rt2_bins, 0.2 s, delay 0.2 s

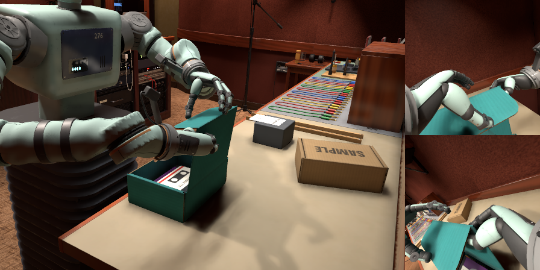R 555 -119 1016, -31 92 -25, 94 26 -20, 2, tips 12 25 104, 17 40 104, 4 41 104. L 530 -74 1058, 30 -61 -73, -93 -2 -36, 75, tips 14 8 103, 18 -80 105, 3 -80 105. Base. Camera 872 -694 1278, -46 81 -36, 86 50 4

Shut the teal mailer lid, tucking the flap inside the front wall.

0 128 128 128 128 128 128 255 128 128 128 128 128 128 128 128 128 128 128 127 128 127 128 30 128 126 128 128 128 128 128 128 128 128 128 128
